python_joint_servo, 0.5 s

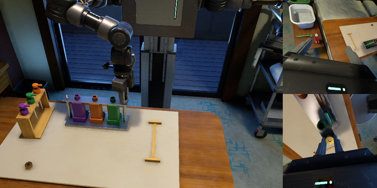R joints 100 15 -112 107 -69 4 105, 479 -112 157, 0 0 -100, -97 25 0, 24. L joints 58 93 -45 129 -50 -1 -75, 479 429 346, 69 -34 -64, -42 -91 3, 110. Torso joints 782. Base. Camera 1289 56 820, -79 -9 -61, -12 99 1
right.servo_j([1.752, 0.260, -1.950, 1.862, -1.205, 0.075, 1.832])
right.gripper.move(0.024)
left.servo_j([1.010, 1.628, -0.777, 2.246, -0.870, -0.011, -1.305])
left.gripper.move(0.110)
torso.move(0.782)
base.move(0.000, 0.000, 0.000)

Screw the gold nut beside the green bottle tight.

right.servo_j([1.734, 0.265, -1.921, 1.860, -1.234, 0.065, 2.742])
right.gripper.move(0.039)
